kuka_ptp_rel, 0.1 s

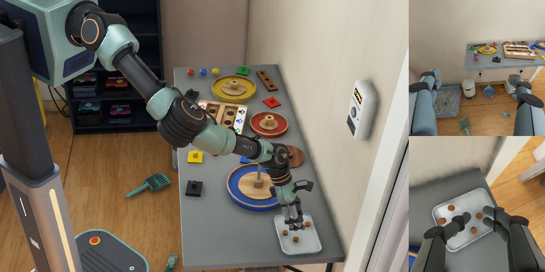R joints -26 65 67 44 -47 153, 267 -776 72, 3 -47 -88, -92 -36 16, 21, tips 0 -19 146, 12 19 147, -12 18 146. L joints -7 44 84 119 -52 -4, 516 334 198, 61 -72 -34, -78 -62 -8, 126, tips 0 75 145, 12 -74 147, -12 -74 147. Torso joints 883. Base. Camera -693 -1192 1213, 60 49 -63, 63 -78 0

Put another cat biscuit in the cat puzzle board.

R: PTP_REL {A1 0.75, A2 -0.87, A3 -1.17, A4 -0.41, A5 0.47, A6 -0.97}
R: GRIP(20.3)
